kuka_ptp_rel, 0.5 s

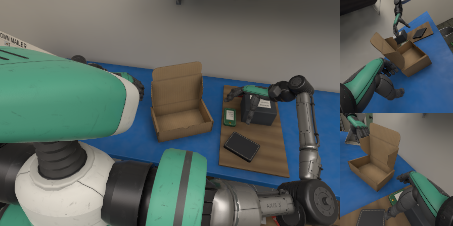R joints 43 65 -17 83 110 -83 -31, 510 -352 914, -20 36 -91, 74 67 10, 96, tips 15 -13 123, 21 105 125, 4 106 125, -12 107 122, -28 105 102. L joints 62 49 -48 121 77 -62 -4, 472 43 925, 9 -19 -98, -45 87 -21, 50, tips 15 -14 124, 21 -79 125, 4 -79 126, -13 -80 121, -27 -82 110. Torso joints 191. Base. Camera -81 -216 1513, 65 13 -74, 20 -98 0

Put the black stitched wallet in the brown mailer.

R: PTP_REL {A1 -20.04, A2 30.38, A3 -1.18, A4 16.82, A5 21.58, A6 24.59, A7 -22.01}
L: PTP_REL {A1 0.49, A2 0.10, A3 0.00, A4 -0.02, A5 0.35, A6 -0.10, A7 0.05}
L: GRIP(50.4)
SET_torso({t1 -2.1})
